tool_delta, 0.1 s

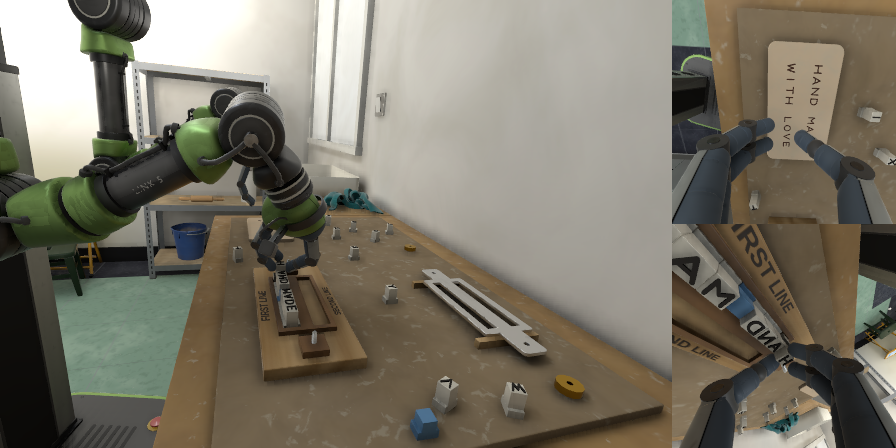R -73 212 515, -19 84 50, -95 -29 12, 8, tips 0 -13 145, 12 13 147, -12 11 145. L -184 180 846, -1 100 0, 97 1 23, 22, tips 0 20 146, 12 -19 147, -12 -19 146. Base. Camera 1080, 2 27 96, 100 -7 0

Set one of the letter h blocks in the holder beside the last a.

R503498505500500500492t500503499i500495498m500500500 L500500500500500500499t500500501i500500500m500500500 B500500500
